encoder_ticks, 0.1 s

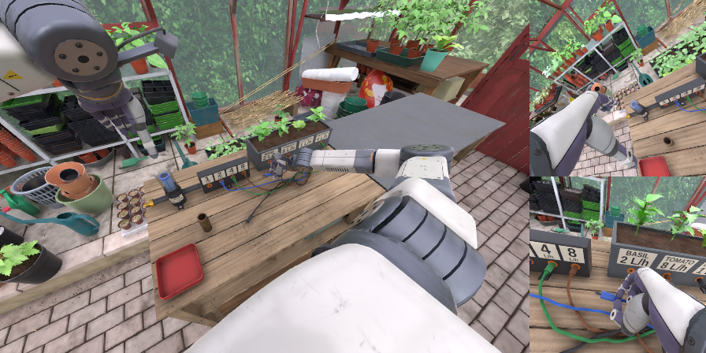R joints 13 76 -40 100 42 -28 77, 523 -431 849, 19 38 -91, 88 -47 -1, 0, tips 18 39 106, 19 56 108, 6 45 63, -10 43 56, -22 42 51. L joints 111 12 -83 97 -105 96 -97, 518 -52 1228, 0 0 -100, -100 0 0, 96, tips 15 12 123, 21 -106 124, 4 -106 125, -13 -107 122, -28 -104 102. Torso joints 741. Base. Camera 111 -50 1452, 52 -43 -74, -63 -77 0
2194,2908,1595,3183,2528,1724,2927,0,18,39,106,19,56,108,6,45,63,-10,43,56,-22,42,51,3316,2187,1108,3148,857,3135,942,96,15,12,123,21,-106,124,4,-106,125,-13,-107,122,-28,-104,102,741,0,0,2048

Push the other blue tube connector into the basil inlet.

2129,2906,1661,3234,2387,1628,3134,0,18,43,104,19,52,106,6,45,63,-10,44,56,-22,42,51,3316,2187,1108,3149,856,3135,942,96,15,12,123,21,-106,124,4,-106,125,-13,-107,122,-28,-104,102,741,0,0,2048
